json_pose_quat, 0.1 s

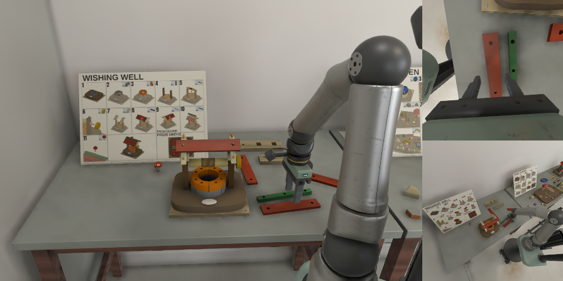R 222 -277 959, 0 0 -100, 60 -80 0, 55. Camera 71 585 1611, 40 -78 -48, -89 -45 -1
{"arm": {"position": [0.222, -0.277, 0.959], "rotation": [0.001, -0.949, -0.316, -0.003], "gripper": 0.055}}

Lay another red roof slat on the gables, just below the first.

{"arm": {"position": [0.223, -0.278, 0.953], "rotation": [0.000, -0.949, -0.316, -0.002]}}
